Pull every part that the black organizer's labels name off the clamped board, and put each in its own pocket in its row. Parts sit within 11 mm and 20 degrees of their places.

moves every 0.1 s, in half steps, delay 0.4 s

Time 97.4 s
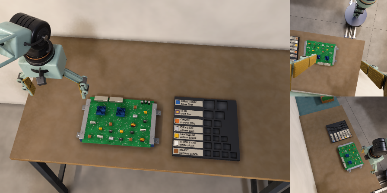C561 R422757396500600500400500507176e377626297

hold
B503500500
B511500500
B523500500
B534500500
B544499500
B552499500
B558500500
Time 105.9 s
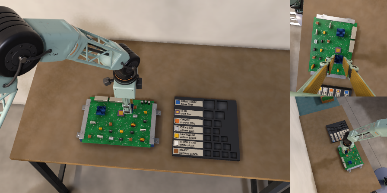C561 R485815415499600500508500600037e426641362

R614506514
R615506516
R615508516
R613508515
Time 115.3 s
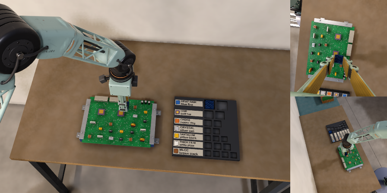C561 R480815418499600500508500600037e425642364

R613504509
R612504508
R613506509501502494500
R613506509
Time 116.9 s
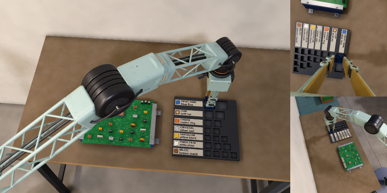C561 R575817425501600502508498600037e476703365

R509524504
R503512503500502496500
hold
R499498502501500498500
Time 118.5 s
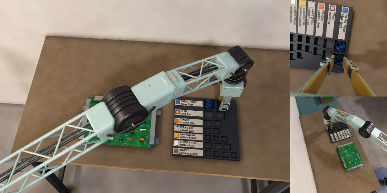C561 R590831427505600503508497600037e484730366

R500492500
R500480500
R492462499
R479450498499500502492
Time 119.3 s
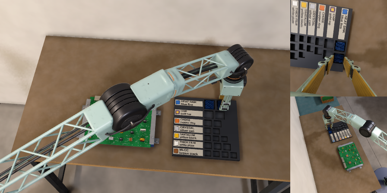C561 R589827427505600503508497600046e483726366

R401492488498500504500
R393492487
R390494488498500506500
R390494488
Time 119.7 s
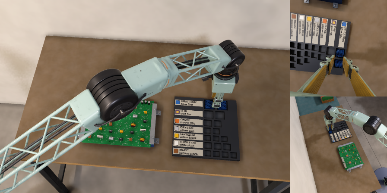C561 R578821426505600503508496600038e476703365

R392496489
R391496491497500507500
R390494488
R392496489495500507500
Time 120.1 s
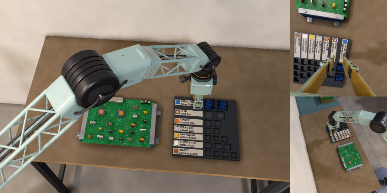C561 R555820423505600503509496600038e464680363

R390496488
R392498489497500507500
R394498490
R394496490497498507500
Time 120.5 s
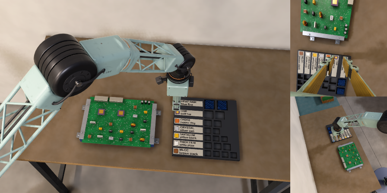C561 R532819420505600503509497600038e451664363

R391496491
R392496489
R394498490498500506500
R404502492497500507500
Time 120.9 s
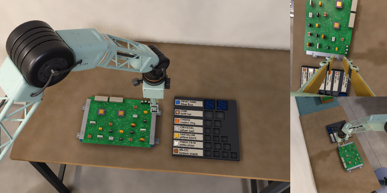C561 R506818417504600502509498600038e436650362

R418508493
R448516495
R475520498
R495516502
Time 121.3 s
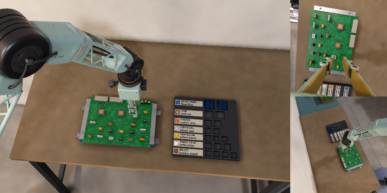C561 R483818414503600502508498600038e425641362

hold
hold
hold
R500516500
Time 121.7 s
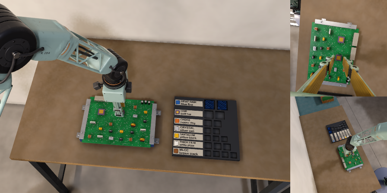C561 R473820413501600501508499600038e422640364

R501530498
R500530500
R500516500
R500504500
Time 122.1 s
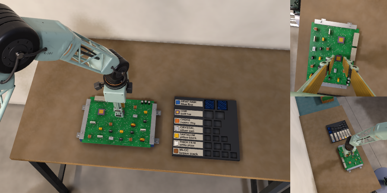C561 R473821414500600500508500600038e424642365

hold
hold
R500500500500500500462
hold
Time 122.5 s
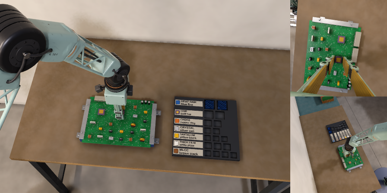C561 R473826414500600500508500600038e426644366

hold
hold
R499498502
R499492502
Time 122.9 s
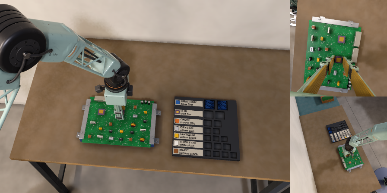C561 R473826413500600500508500600031e426644366

R500482500
R504468500
R513464501
R541468500
R572478500
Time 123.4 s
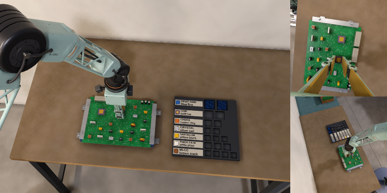C561 R473825413500600500508500600029e425643366

R597494502
R608502502
R613506500
R611506499
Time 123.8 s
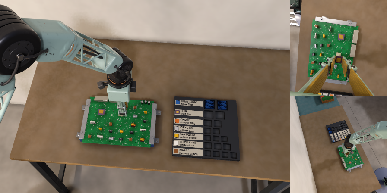C561 R481818414500600500508500600029e427642362

R613506500
R612506502
R613506500
R612506502
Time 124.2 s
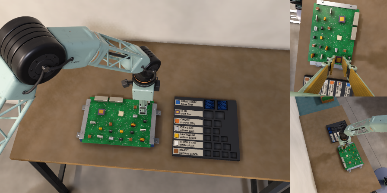C561 R501818414497600500508501600029e437649362

R612506502
R612508502
R613508500501502494500
R612508502
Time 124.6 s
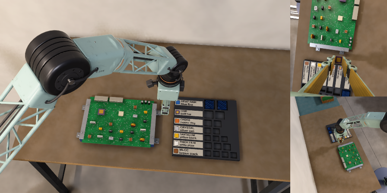C561 R525819414498600500508501600029e449661361

R612508502
R608510500
R592520502
R571530502
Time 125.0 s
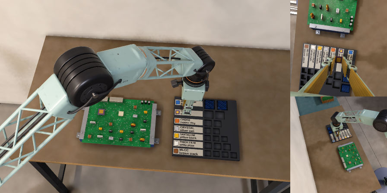C561 R549820415498600499509501600029e462675361

R540534502
R517532501
R502520501
hold
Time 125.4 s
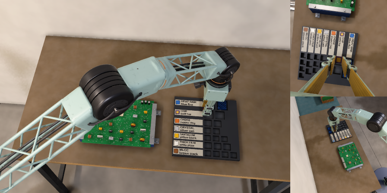C561 R571823415498600499509501600029e476699361

hold
hold
hold
hold
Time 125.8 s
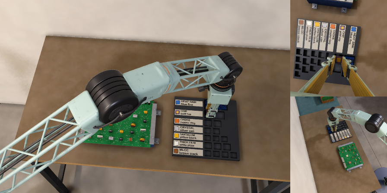C561 R573828415500600500509500600029e477701361

R500510500
R500518500
R501520498
R501514498
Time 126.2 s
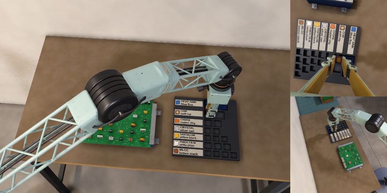C561 R573828415500600500509500600029e477701361

R500506500
R500502500500498500510
R498500499500498500509
R500500500500500500500
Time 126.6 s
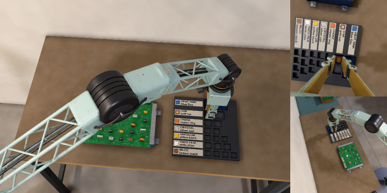C561 R573831415500600500509500600029e478703361

hold
hold
R500488500
R496472500
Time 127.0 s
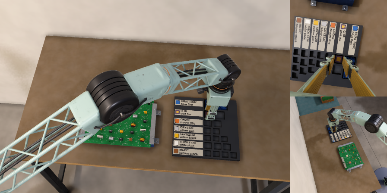C561 R573831415500600500508500600038e478703361

R483454499
R465448500
R434460502
R405478503
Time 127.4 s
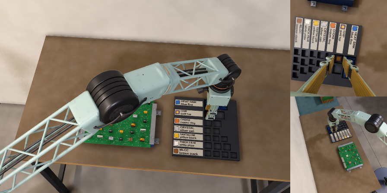C561 R573829415500600500508500600038e477701361

R389490501
R385494499
R384494501
R386494502
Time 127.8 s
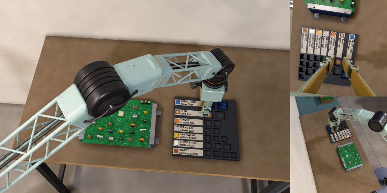C561 R563821415501600501508499600038e472690360

R387494500
R386496502
R386496502
R386496502
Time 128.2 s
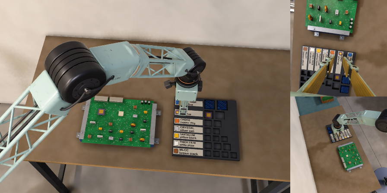C561 R539820415502600501508499600038e458670361

R389496501
R389496501
R386496502
R386496502
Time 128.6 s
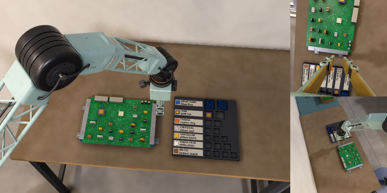C561 R511819415502600501509499600038e442654362

R388496502
R388498502
R386496502
R388498502
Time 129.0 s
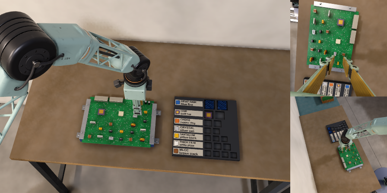C561 R490818415502600501509499600038e432646363

R400502501
R417508502
R449516502
R476522501
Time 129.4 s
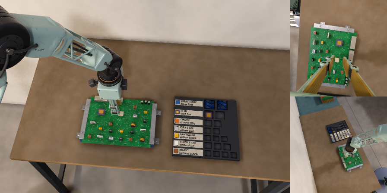C561 R466818415502600500508500600038e419638364

R495516502
R499506502
hold
hold
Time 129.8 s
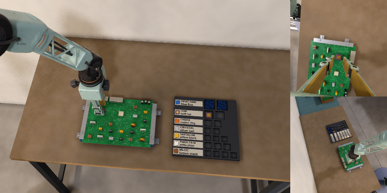C561 R451820415502600500508500600038e410635366

R502516501
R502528501
R502528501
R498516499
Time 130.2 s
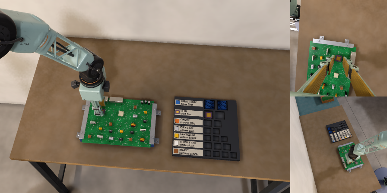C561 R450821415500600500509500600038e411636367

hold
R500502500
hold
R500500500500500500462
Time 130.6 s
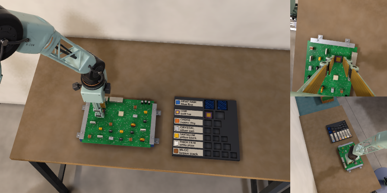C561 R451826415500600500508500600038e413639370

hold
hold
hold
hold
hold
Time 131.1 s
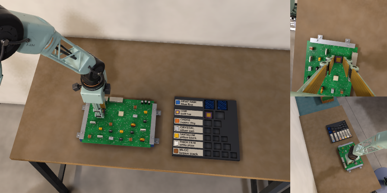C561 R450826415500600500508500600038e413639370

R502496501
R501488503
R504476502
R506464501
